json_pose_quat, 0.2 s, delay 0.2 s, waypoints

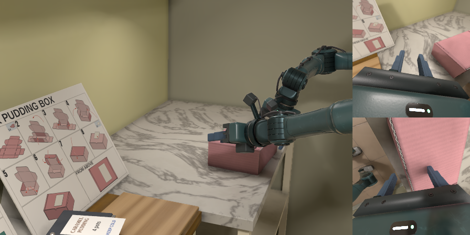R 469 -17 76, 31 -2 -95, 95 -7 31, 81. L 551 259 155, 84 -41 -35, -51 -81 -28, 35. Base. Camera 223 1343 549, 37 -88 -29, -92 -39 1
{"right": {"position": [0.469, -0.017, 0.076], "rotation": [0.113, 0.724, 0.671, 0.111], "gripper": 0.081}, "left": {"position": [0.551, 0.259, 0.155], "rotation": [0.043, 0.764, -0.303, 0.568], "gripper": 0.035}, "base": [0.000, 0.000, 0.000]}

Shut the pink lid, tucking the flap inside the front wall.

{"right": {"position": [0.467, -0.018, 0.066], "rotation": [0.110, 0.724, 0.672, 0.106]}, "left": {"position": [0.557, 0.306, 0.154], "rotation": [-0.037, 0.757, -0.329, 0.563]}, "base": [-0.001, -0.001, 0.000]}
